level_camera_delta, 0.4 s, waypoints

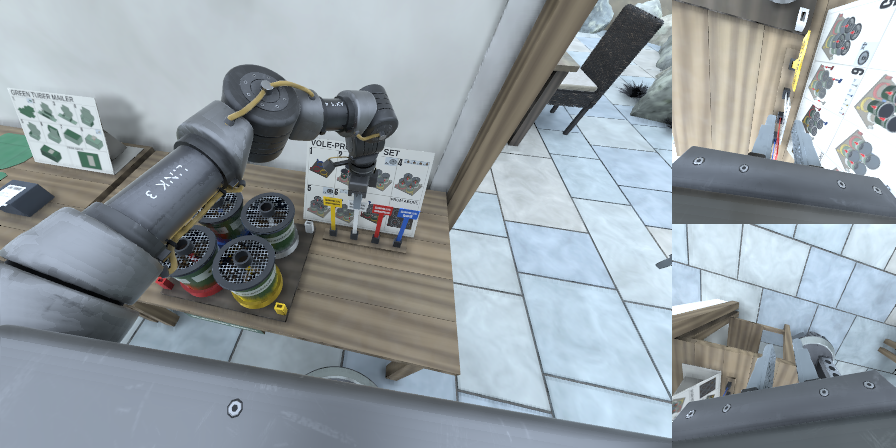R 624 409 199, 0 100 0, 29 0 -96, 26. L 64 535 488, 0 100 0, 21 0 98, 24. Base. Camera 750, 0 80 60, 100 0 0

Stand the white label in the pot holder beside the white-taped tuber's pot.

R500500500 L500514501500500500476 B500500500
